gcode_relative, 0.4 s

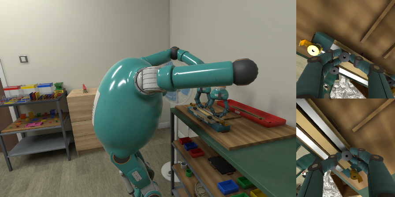R 442 -159 919, 0 0 -100, 80 -60 -1, 16, tips 0 -16 145, 12 17 147, -12 16 146. L 447 -3 919, -1 0 -100, 48 -88 0, 16, tips 0 16 145, 12 -17 146, -12 -16 146. Base. Camera -149 -908 1280, 24 93 -28, 96 -26 -4

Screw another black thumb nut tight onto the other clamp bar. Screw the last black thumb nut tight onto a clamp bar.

T1 G91 G1 X1.2 Y0.9 Z-1.0 A-0.2 B-0.3 C-37.6 S0.7
T2 G91 G1 X-1.6 Y-0.1 Z-1.0 A-0.2 B-0.4 C-38.0 S0.9
